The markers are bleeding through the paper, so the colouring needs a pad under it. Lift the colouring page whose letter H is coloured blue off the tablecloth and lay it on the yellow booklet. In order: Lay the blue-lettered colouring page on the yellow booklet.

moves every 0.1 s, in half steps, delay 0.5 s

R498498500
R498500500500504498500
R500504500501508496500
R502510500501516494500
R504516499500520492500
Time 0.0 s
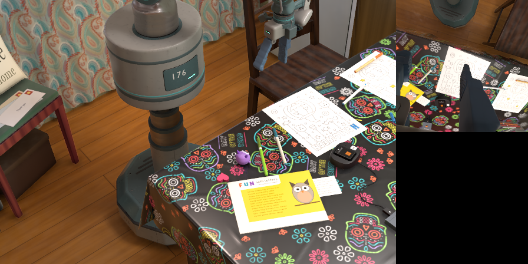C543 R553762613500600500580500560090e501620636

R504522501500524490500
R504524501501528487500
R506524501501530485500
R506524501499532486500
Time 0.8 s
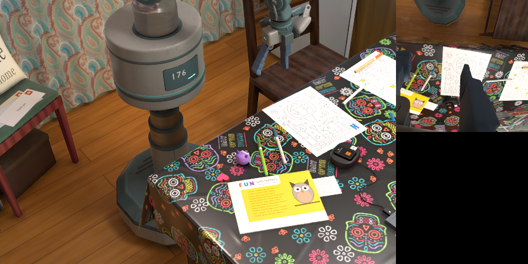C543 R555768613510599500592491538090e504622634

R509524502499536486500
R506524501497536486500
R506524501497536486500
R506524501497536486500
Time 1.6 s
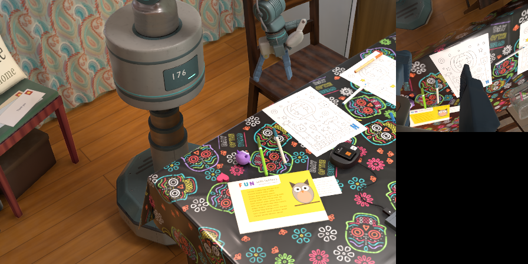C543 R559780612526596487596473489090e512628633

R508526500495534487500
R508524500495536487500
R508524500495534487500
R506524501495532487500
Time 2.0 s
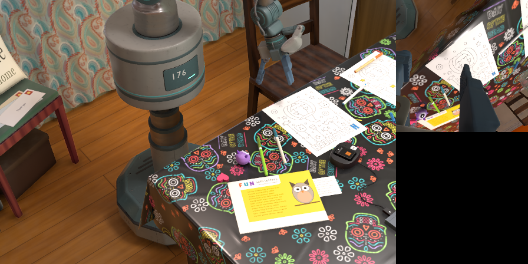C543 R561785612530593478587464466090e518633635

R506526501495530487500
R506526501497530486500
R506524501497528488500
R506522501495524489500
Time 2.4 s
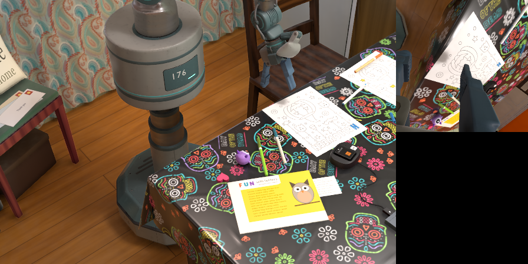C543 R563791612531589467572455448090e526640639

R504518499496520491500
R502512500496516493500
R500506500499510494500
hold
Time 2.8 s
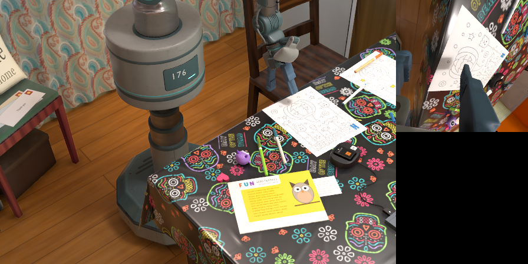C543 R565797612531585457555447435090e533647642

hold
hold
hold
R498496500
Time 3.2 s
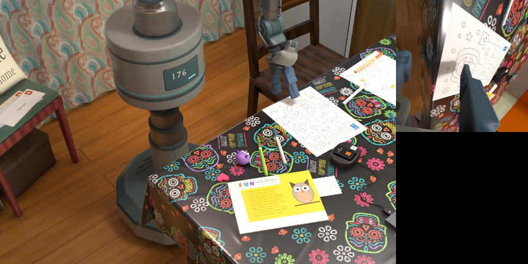C543 R566800612530582452544443431090e536652645

R498494500
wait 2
R496500499
R497508495
R500518490
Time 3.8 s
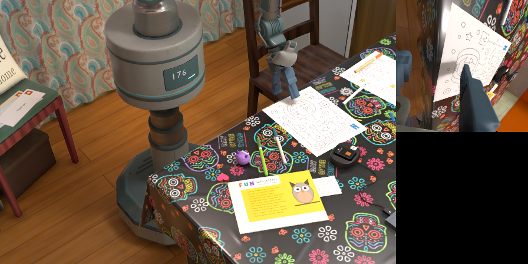C543 R566800612530582452544443431090e536652645

R501524487
R500524490
R497520497
R496516501
R498508500
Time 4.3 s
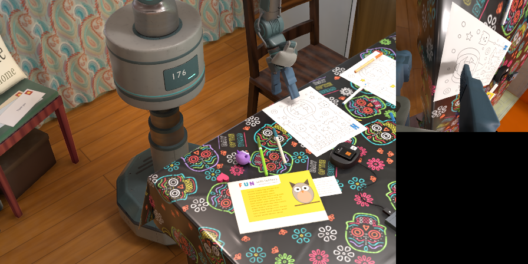C543 R565801611530582452544443431090e537654644

hold
hold
R489508513495500497489
R480506527490500494460
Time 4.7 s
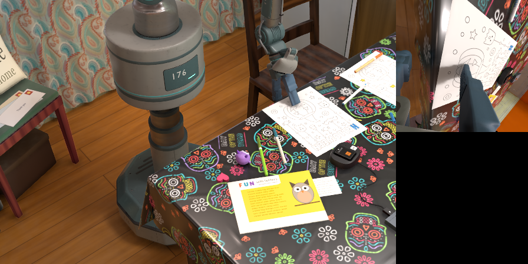C543 R566806610531582451544443431090e539658643

R471506544488500491500
R466506549485500489460
R467504545486500491460
R471502536488500493460
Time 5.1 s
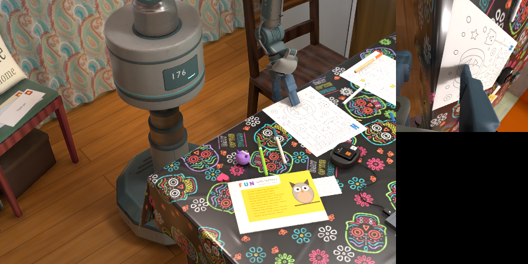C543 R566806610532580450543440432090e540659644

R482496521492500494475
R490490509495500497484
R496488501
hold
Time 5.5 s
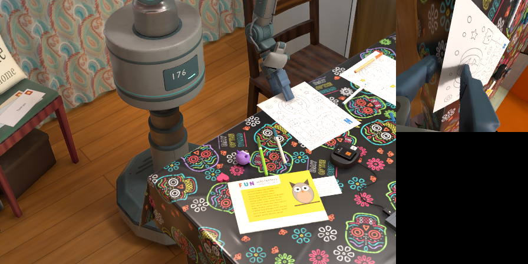C543 R560806619537572441539430440035e544665657

hold
hold
R501480496502500501500
R502456491503500503500
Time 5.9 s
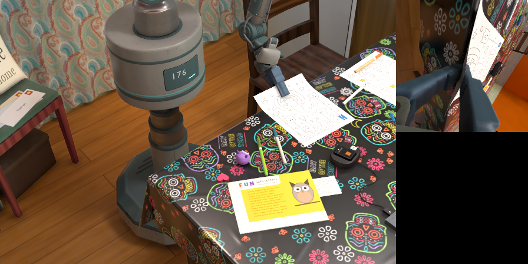C543 R558805621539568438537427443001e545666662

R507426486505498503500
R510404481505498503500
R511392477505496503500
R511388477505496503500
R511386477506494501500
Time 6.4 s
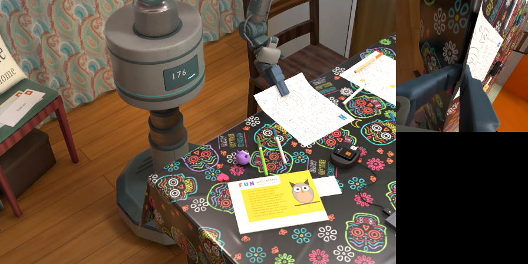C543 R559802621539569439537428442001e542661661

R511386479508492500500
R513386476508490500500
R513388476508486498500
R512388471507484496500
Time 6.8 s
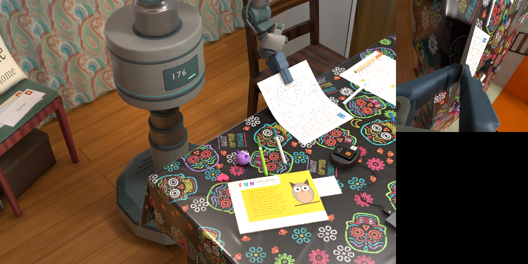C543 R561783617538572442541431440001e527639654

R512392464505482497500
R513400450503482497500
R511410434501482498500
R509428416500480500500
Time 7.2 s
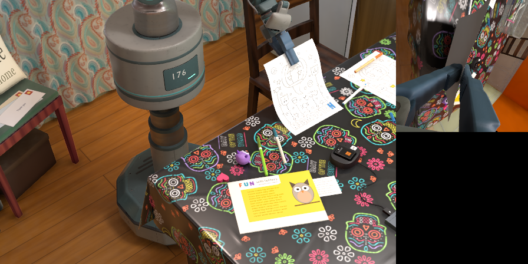C543 R564760612541576449545435439001e504619650

R506448404499480504500
R504470394500478508500
R503486390500476510500
R500500389502474510500
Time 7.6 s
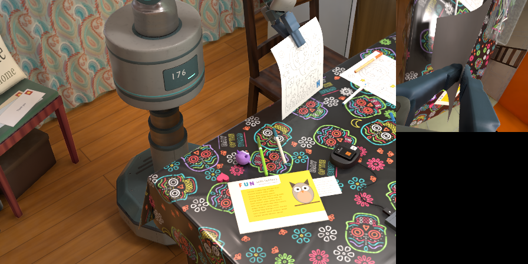C543 R567739604549577458551436442001e483610647

R500506389504470507500
R500508389503468505500
R500508389503466503500
R501508391502466501500
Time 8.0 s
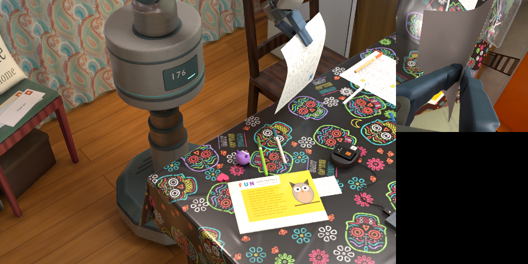C543 R569730583551579467562439451001e480610638

R501508391504466499500
R499508391503466495500
R501510391501464494500
R501508391496466491500
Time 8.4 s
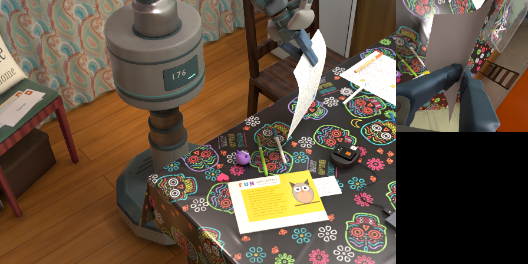C543 R570732560553583481575444464001e485617622

R501508391494470491500
R500508395491476490500
R502508403491480490500
R502504423491484490500
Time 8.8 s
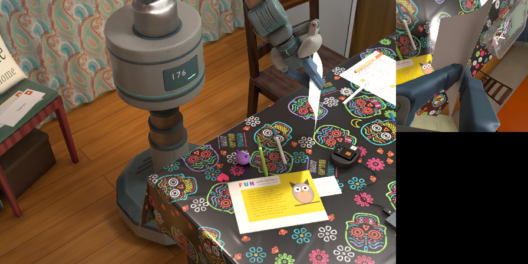C543 R570734537556583497581444482001e489630602

R502502446492486492500
R500500475
R501498494
hold
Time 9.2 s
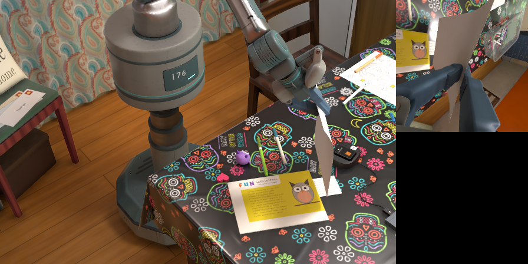C543 R570737514561579507579439501001e490647585

R501496504
hold
hold
R501496504
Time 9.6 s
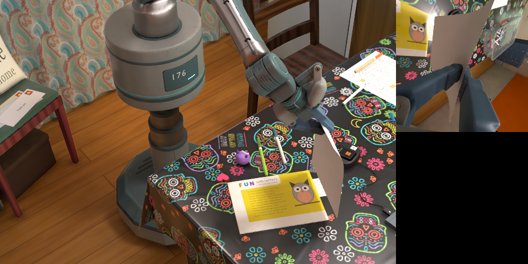C543 R571738504563577509576436510001e490654579

R503496503
hold
hold
hold
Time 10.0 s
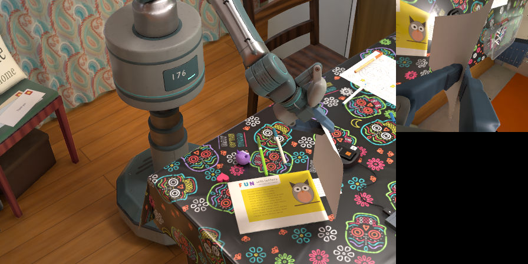C543 R571738504564577509576436510001e490654579

hold
hold
R492512502
R482530502500498498500
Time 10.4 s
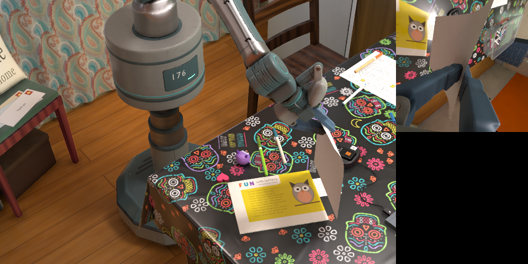C543 R571738504564577509576436510001e490654579

R463548499
R443556493500500500500
R426558491
R416556491
R414556492
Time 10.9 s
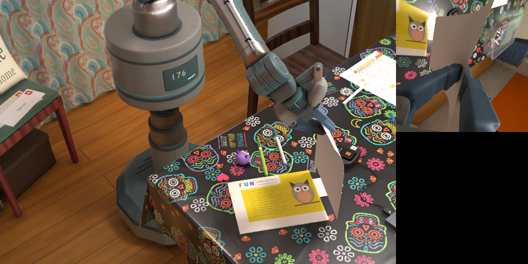C543 R570740504564577509576436510001e490655579

R418560491
R422566492
R426570491
R428572492
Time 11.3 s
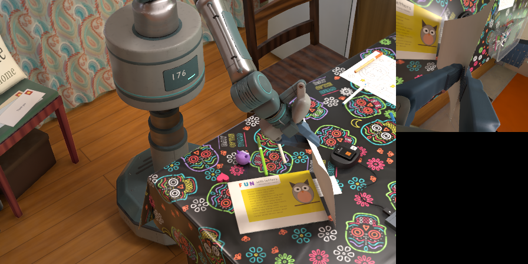C543 R558751503564576509576435510001e484657575

R431574494
R435576495500500500500
R439576494500500498500
R450568495
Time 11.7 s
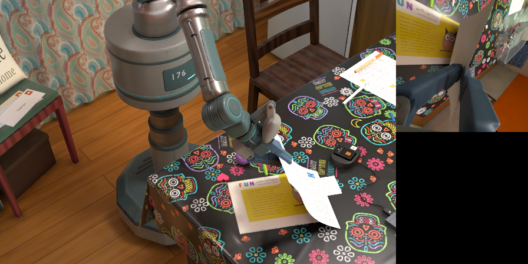C543 R541765500564576509576435510001e476662570

R460560497500500498500
R471552499500500498500
R477548499500500498500
R484540500
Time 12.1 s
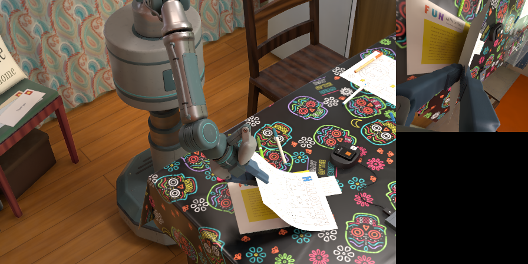C543 R527781498564576509575435510001e470672564

R488532501
R494516501498500499500
R499504502
R499498504500500500500
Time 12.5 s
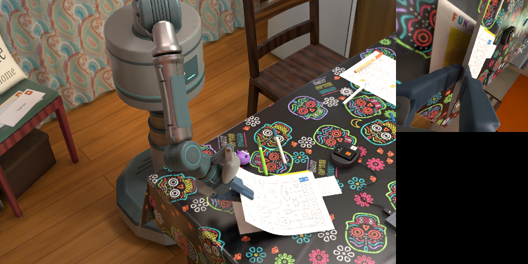C543 R519794497566575509574433510001e466681560

hold
R500496502
R500496502500500500511
hold
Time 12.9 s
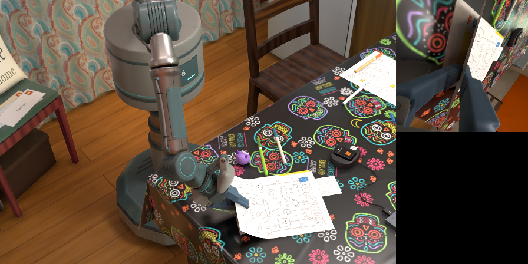C543 R517800497567574509573433510001e464685559

hold
hold
R499496502
R484496500
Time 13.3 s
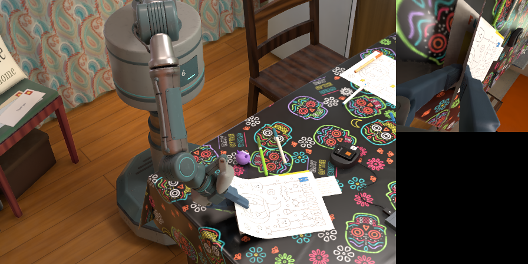C543 R517800497566574509574433510001e465685559

R467492498498500500506
R448482496
R441468493499500502531
R450438495499500506500
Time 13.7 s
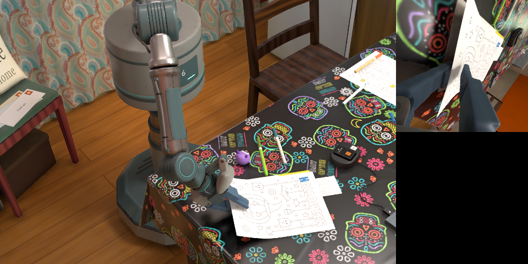C543 R517800497566574509574433510012e464685559

R465410498500500510540
R475394500499500513528
R478400501498500511527
R484422500498498509500
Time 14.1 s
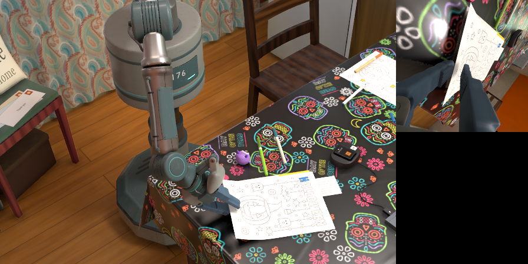C543 R507797496566575509574433510032e459682559

R488446501499498506500
R496472501
hold
R501496504
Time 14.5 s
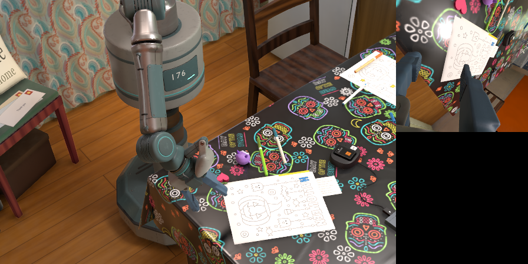C543 R501778495561579508578439511089e457666564

hold
hold
hold
hold
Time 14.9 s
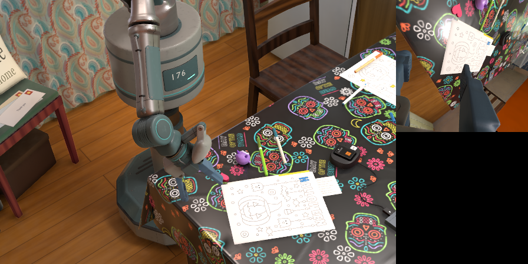C543 R499771494558581508580441511090e457662567

hold
hold
hold
hold
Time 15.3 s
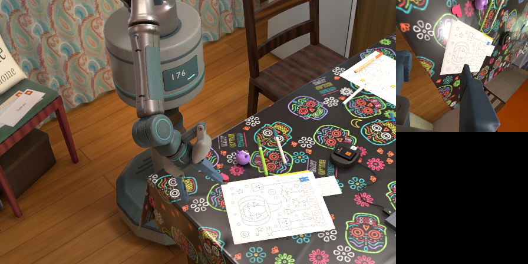C543 R500771494558581508580441511090e457662567

hold
hold
hold
hold
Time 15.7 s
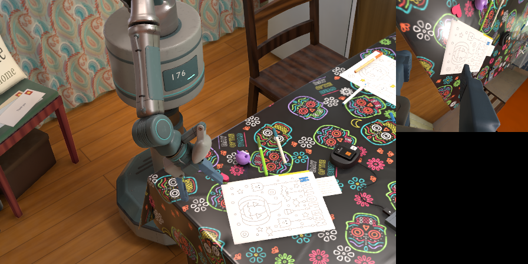C543 R500771494558581508580441511090e457662567

done
